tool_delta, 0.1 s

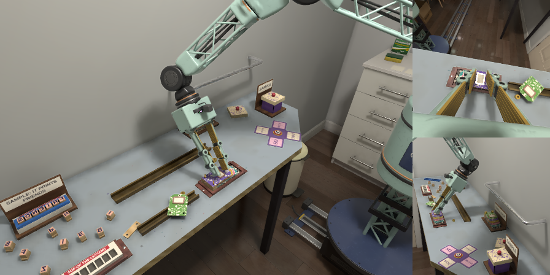R 51 659 726, 44 78 -44, -71 0 -70, 34. Camera 726, 1 59 81, 100 -1 0

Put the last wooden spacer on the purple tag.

R508506489498499502500
